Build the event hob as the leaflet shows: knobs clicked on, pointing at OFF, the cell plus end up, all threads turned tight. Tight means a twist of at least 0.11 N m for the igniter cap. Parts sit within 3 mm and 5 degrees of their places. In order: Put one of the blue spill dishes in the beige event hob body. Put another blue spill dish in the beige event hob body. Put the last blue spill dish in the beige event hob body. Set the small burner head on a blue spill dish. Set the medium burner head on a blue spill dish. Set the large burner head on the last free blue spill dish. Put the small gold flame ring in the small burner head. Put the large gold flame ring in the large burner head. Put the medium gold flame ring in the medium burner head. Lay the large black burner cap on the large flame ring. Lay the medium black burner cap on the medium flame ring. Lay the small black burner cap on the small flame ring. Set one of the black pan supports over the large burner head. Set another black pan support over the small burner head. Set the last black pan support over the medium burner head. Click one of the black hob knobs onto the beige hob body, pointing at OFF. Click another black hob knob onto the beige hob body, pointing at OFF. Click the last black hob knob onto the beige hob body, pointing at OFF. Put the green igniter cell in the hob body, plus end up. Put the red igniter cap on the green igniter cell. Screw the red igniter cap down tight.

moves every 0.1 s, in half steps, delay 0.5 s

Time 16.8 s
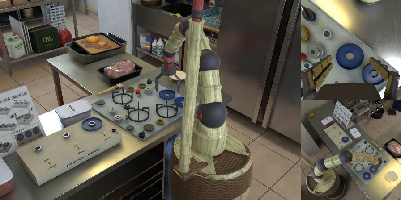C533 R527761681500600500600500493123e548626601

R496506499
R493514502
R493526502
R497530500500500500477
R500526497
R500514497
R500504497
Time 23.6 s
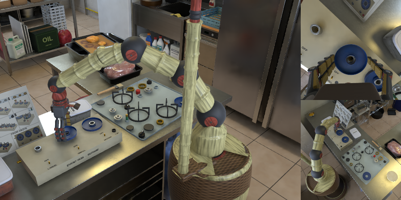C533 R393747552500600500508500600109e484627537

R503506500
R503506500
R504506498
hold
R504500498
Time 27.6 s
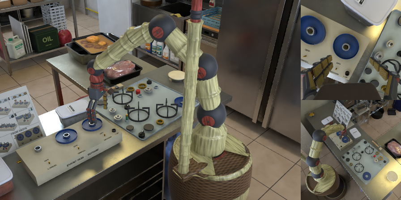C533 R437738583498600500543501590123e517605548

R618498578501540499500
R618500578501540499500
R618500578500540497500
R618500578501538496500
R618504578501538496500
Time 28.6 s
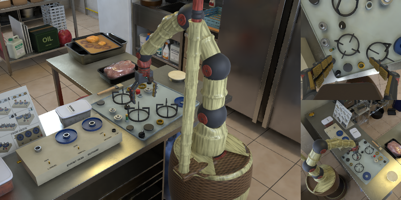C533 R495738622499600499590501544123e543600558

R615530575501528496500
R609540573503526497500
R602550566503524497500
R580560552503518497500
R555562535503512497500
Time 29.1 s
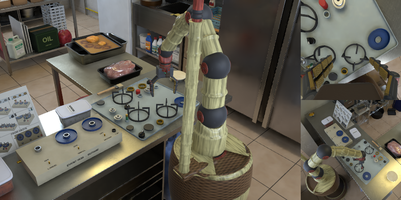C533 R524742641498600499599502514123e552603569

R527554518
R510538506501502499500
R501518501
hold
hold
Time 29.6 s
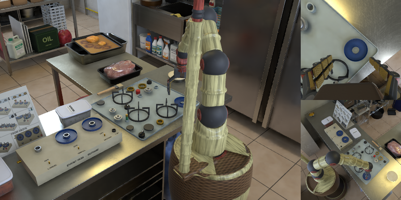C533 R548754657499600499600501494123e559612584

hold
hold
hold
R496498496
hold
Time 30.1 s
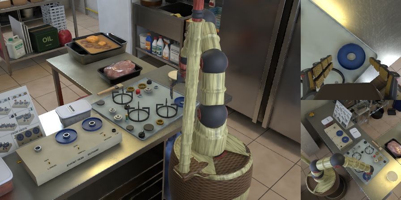C533 R550761659500600500600500493123e560615588

hold
hold
R500504497
R500514497
R500524497
R500528497500500500477
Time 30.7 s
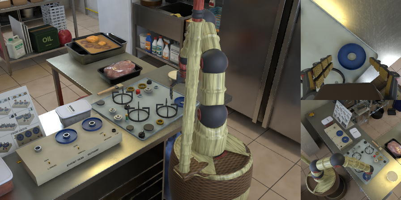C533 R550761659500600500600500493123e559615588

R501524496
R501516496
hold
R500500497
hold
hold
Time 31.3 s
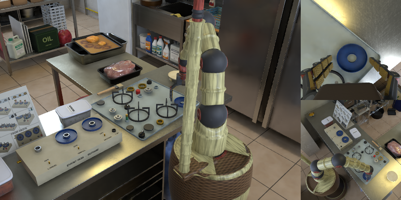C533 R550767659500600499600500493123e559618591

hold
R497480497
R496456496
R488420489501496499500
R473396476501490499500
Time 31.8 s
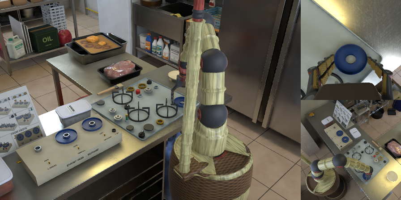C533 R550768659500600500600500493109e559619591

R445390459500484500500
R420402443499482501500
R399426430497480500500
R388448425497478500500
R383468418497474500500
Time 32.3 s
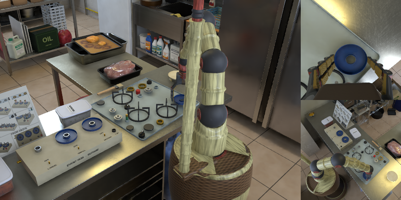C533 R548758658500600500600500494108e558611583

R382482417499472501500
R380490415499472501500
R381494414499470501500
R380496415497470503500
R380498415497468503500
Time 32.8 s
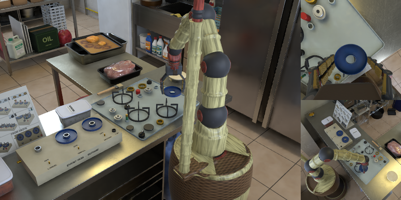C533 R526739642501600501599499511108e551601565

R382498417497468503500
R382496417497466503500
R383496415497466503500
R382496417500466503500
R382496417500466503500
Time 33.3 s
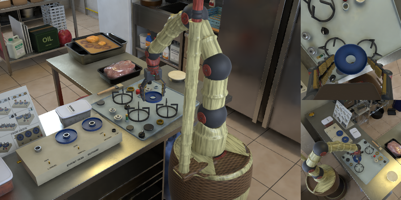C533 R497738621501600501593499536108e541600556

R382498417497464503500
R382498417497464503500
R382498417497466503500
R382496417499466501500
R382496417499466501500
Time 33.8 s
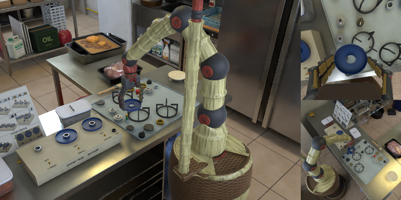C533 R467738601501600501579498561108e529601550

R382498417499468501500
R382498417497468503500
R382500417499468504500
R382500417499470504500
R383500415500472503500
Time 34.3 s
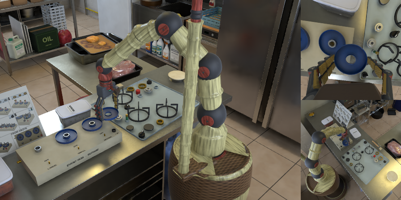C533 R437738580501600501557499582108e513607545

R383500415499472501500
R382502417499474501500
R382504417500476503500
R383508418500480503500
R389510420499482504500
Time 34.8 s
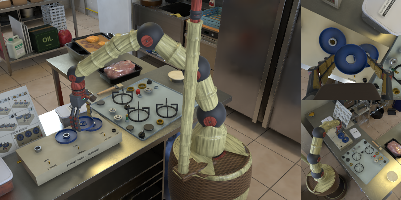C533 R407739559501600501534499594108e495617538

R405512429497486503500
R424514444499488504500
R454516465
R476518482500498503500
R495510493
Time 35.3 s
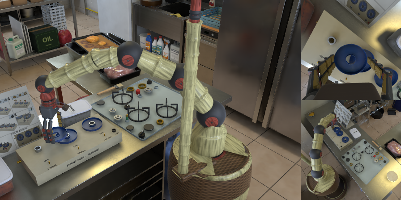C533 R378741538502600501514499599108e474637529

hold
hold
hold
hold
hold
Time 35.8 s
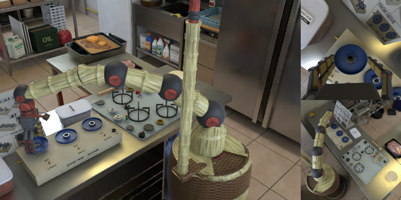C533 R363746528500600500508500600108e466650526

R506494500
hold
hold
R506496500
hold
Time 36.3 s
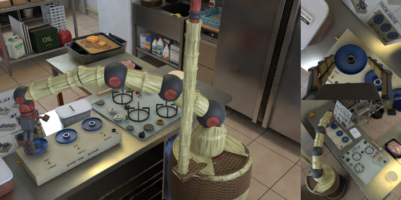C533 R363746528500600500508500600108e466650526

hold
hold
hold
hold
hold
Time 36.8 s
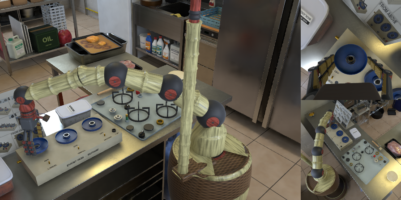C533 R363746528500600500508500600108e466649526

hold
R506494500
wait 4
R507498498
R510500498
R510504498
R506504500
R504506498
R503506500
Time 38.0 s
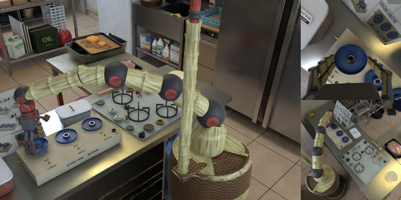C533 R364746528500600500508500600108e467649526

R506506500
R506506500
R504504498
R503506500
R503506500
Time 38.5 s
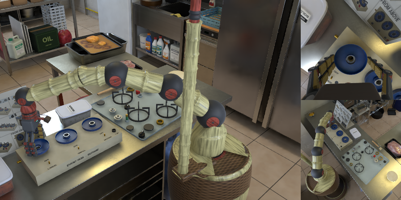C533 R364748527500600500508500600108e467649526

R503506500
hold
hold
R506500500500500500511
hold
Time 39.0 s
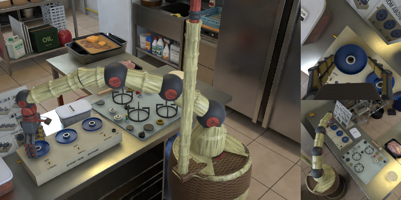C533 R364751528500600500508500600108e466650526

R506498500
hold
hold
hold
hold
hold
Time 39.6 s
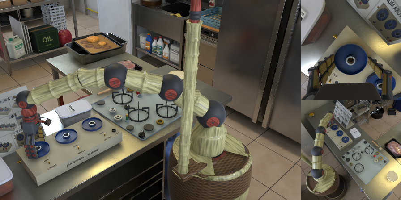C533 R364752528500600500508500600109e466651526

R503478500
R506458502500500500460
R518436519500502500460
R536430540500506500460
R557434569500512500500
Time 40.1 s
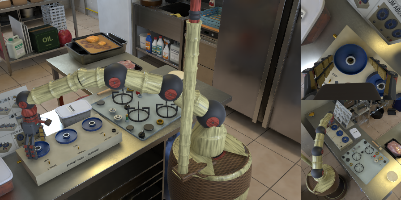C533 R365752528500600500508500600120e466650526

R572446591500516500500
R583462603500518500460
R584472607501522499460
R586480608500524497460
R586486608500524497464
